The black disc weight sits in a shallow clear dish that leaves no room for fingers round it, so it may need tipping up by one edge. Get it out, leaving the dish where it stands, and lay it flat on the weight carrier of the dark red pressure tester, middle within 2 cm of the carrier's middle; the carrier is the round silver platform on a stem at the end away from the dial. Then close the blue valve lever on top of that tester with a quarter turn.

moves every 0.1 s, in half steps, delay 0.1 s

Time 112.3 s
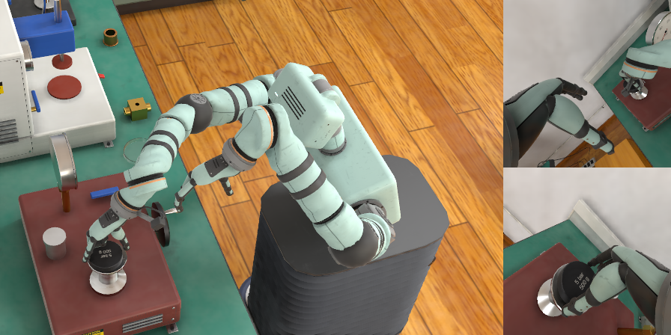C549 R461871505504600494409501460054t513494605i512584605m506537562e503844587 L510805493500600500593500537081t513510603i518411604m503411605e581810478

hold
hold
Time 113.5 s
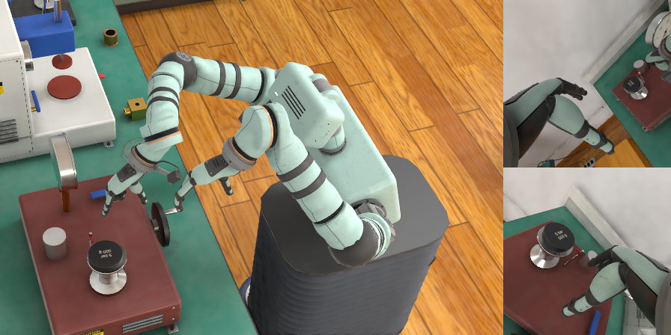C549 R468865533507600499409506460054t513494605i512584605m506537562e492837613 L510805494500600500593500537081t513510603i518411604m503411605e581810478

R486548581507500492500
R483550581508500494500
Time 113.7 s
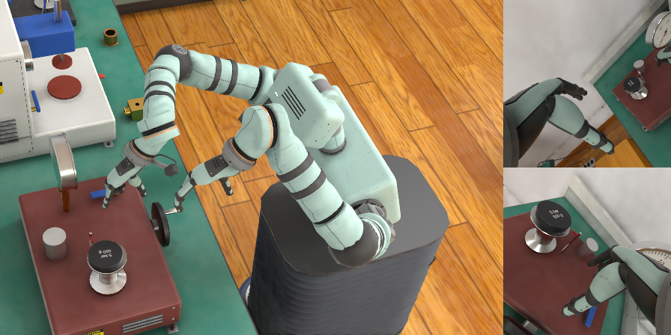C549 R467870542509600501409509460054t513494605i512584605m506537562e489840622 L510805494500600500593500537081t513510603i518411604m503411605e581810478

R484556575506500495500
R483560565506500495500
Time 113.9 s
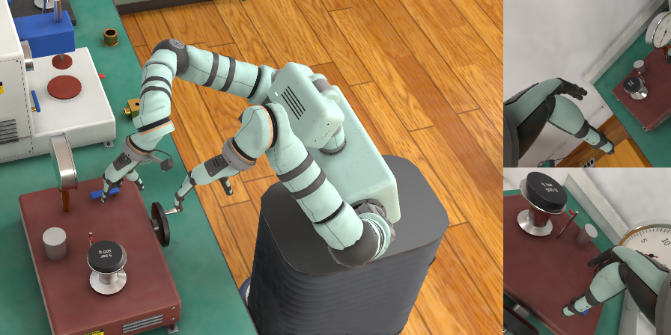C549 R465876550511599503409511460054t513494605i512584605m506537562e487843630 L510805494500600500593500537081t513510603i518411604m503411605e581810478

R483556549e490540539
R486550534e491540528
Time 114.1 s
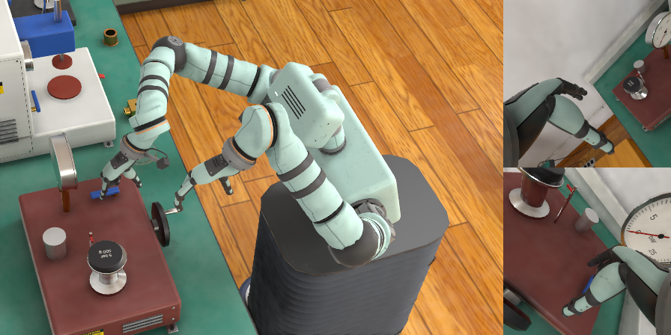C549 R463883557513599505409514461054t513494605i512584605m506537562e486846637 L510805494500600500593500537081t513510603i518411604m503411605e581810478

R489540522
R494526515
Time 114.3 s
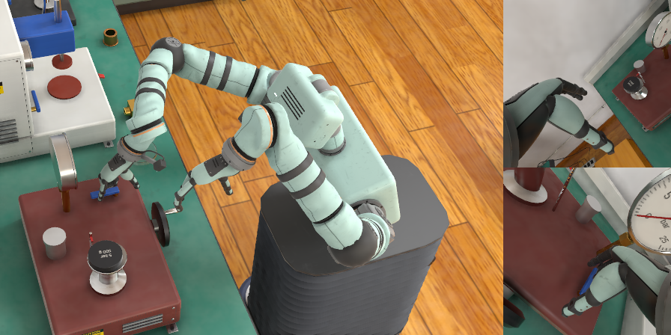C549 R461889560513599505409514461054t513494605i512584605m506537562e485851641 L510805494500600500593500537081t513510603i518411604m503411605e581810478

R499512508
hold
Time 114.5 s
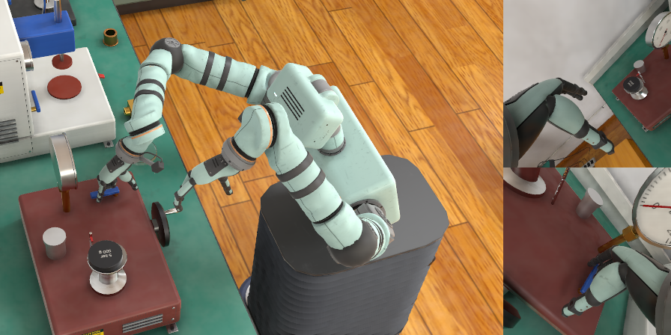C549 R460891561513599505409514461054t513494605i512584605m506537562e485852643 L510805494500600500593500537081t513510603i518411604m503411605e581810479

hold
hold
hold
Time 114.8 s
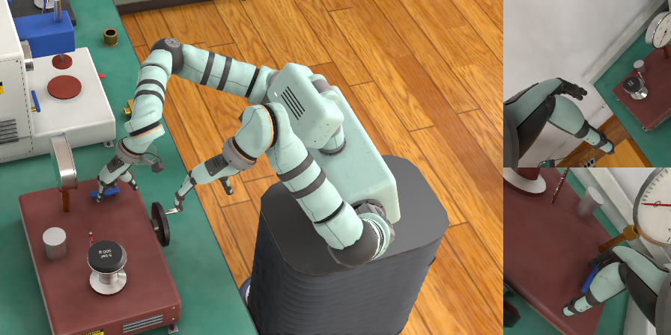C549 R460892561513599505409514461054t513494605i512584605m506537562e485853643 L510805494500600500593500537081t513510603i518411604m503411605e581810478

hold
R502498499
hold
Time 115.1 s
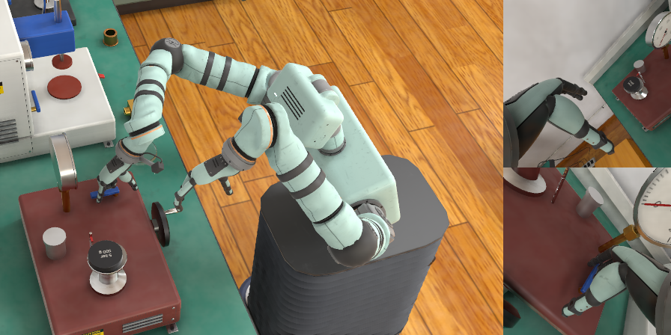C549 R460892561513599505409514461054t513494605i512584605m506537562e485853643 L510805494500600500593500537081t513510603i518411604m503411605e581810478

R502496499
hold
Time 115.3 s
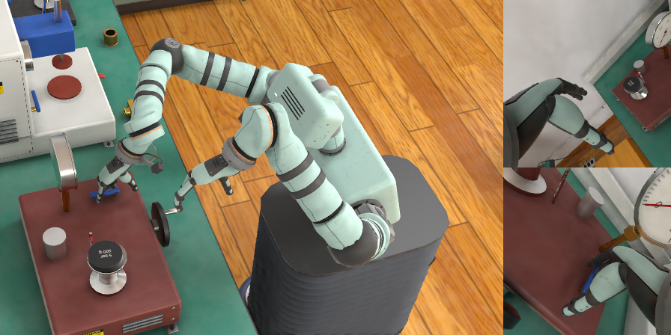C549 R460892561513599506409514461054t513494605i512584605m506537562e485853642 L510805494500600500593500537081t513510603i518411604m503411605e581810478

hold
R495498517
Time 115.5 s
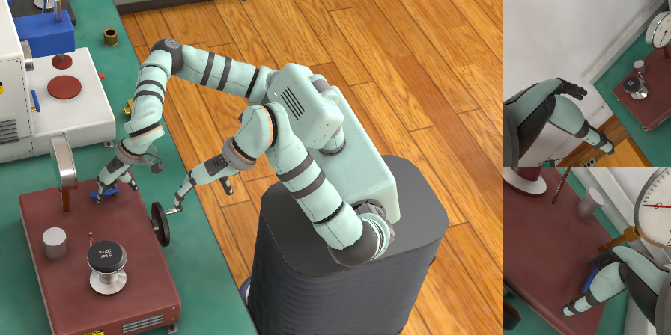C549 R460892561513599506409514461054t513494605i512584605m506537562e485853642 L510805494500600500593500537081t513510603i518411604m503411605e581810478

R488498530
R488498536
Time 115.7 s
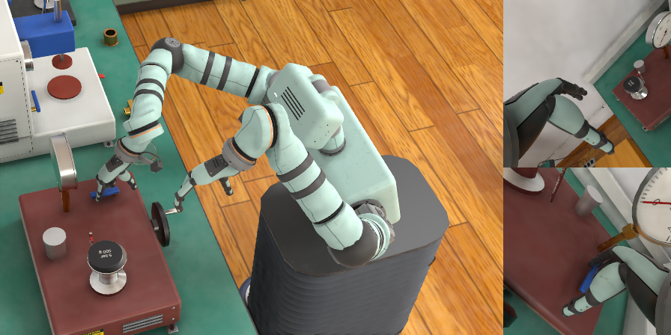C549 R459892563513599506409514461054t513494605i513584605m506537562e485853643 L510805494500600500593500537081t513510603i518411604m503411605e581810478

R490498539
R496498542
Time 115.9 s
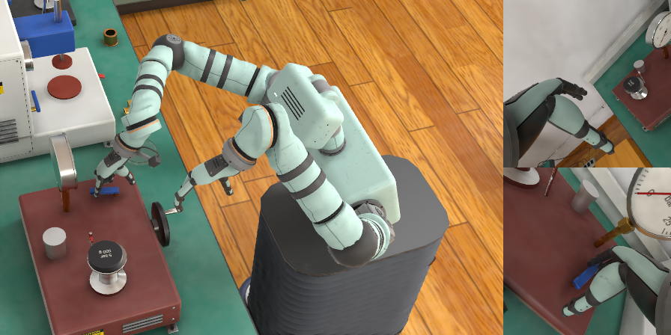C549 R458892567513599505409514460054t513494605i514584605m506537562e486853647 L510805494500600500593500537081t513510603i518411604m503411605e581810478

R503496542
R512496540
